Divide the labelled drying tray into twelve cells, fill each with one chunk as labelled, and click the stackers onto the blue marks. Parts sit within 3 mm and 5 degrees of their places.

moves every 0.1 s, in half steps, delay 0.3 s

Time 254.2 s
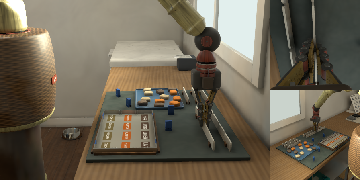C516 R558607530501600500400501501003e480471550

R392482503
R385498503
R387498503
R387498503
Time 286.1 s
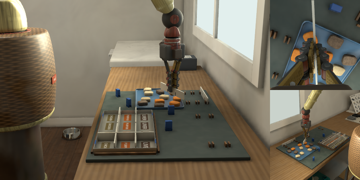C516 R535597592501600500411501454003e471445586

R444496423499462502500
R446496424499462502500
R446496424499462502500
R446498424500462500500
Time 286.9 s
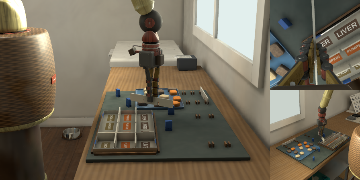C516 R513597560501600501450501413003e463436566

R445498426499462502500
R449500428498462499500
R456506440498470499500
R465512456499480502500
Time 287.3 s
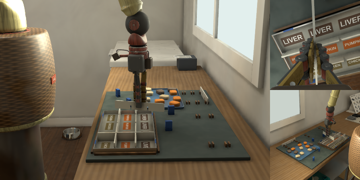C516 R501597544501600501476501403003e458434555

R482508477499490502500
hold
hold
hold
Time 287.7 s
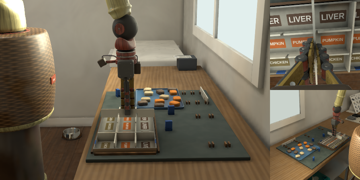C516 R492599530501600501497501400003e454434546

hold
hold
R497498501
R498498504
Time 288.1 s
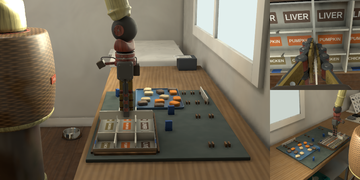C516 R492599530500600501499501400003e454435545

hold
hold
hold
R497518501
R497540503
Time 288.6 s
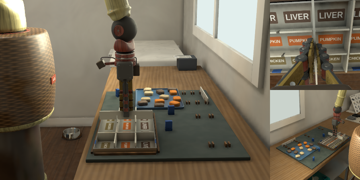C516 R492599530500600501499501400003e454435545

R497542503
R499526502
R497518501
R495518502
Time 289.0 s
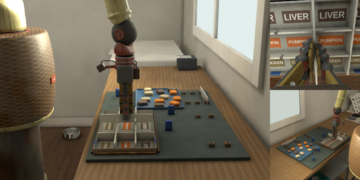C516 R491604530500600501499501400003e456438544

R497510501
R497502501
hold
hold
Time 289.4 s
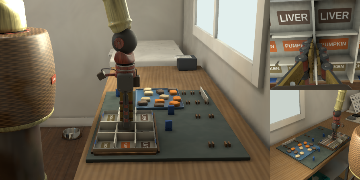C516 R492610530500600501499501400003e458443543

R497498501500500500514
hold
hold
hold
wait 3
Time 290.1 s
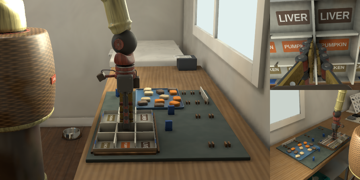C516 R492610530501600501499501400003e458443543

hold
R499482502500498500500
R499456502500496500500
R509434510498490499500
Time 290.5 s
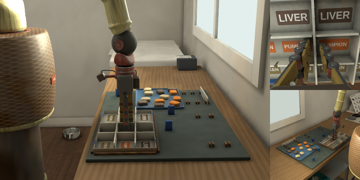C516 R491610530500600501499501400020e458444543

R524426526498476499500
R544440543500466500500
R560468559502464501500
R567492566501464503500
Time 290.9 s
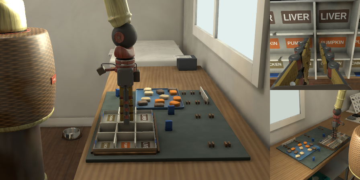C516 R492603531501600501503501400020e455437545

R569498567500464500500
R569496567501462498500
R567494566501462498500
R565496565500464500500
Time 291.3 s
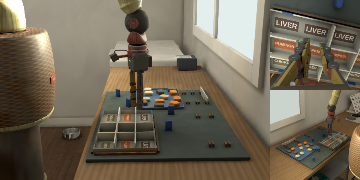C516 R504595542500600500528500404020e458434555

R568498564501464498500
R568498564501464498500
R568498564501464498500
R568496564501464498500
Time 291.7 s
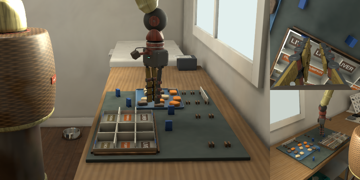C516 R519595556500600500553500415020e464438565

R568496564501462498500
R566496564501462498500
R566498564501464498500
R566498564501464498500
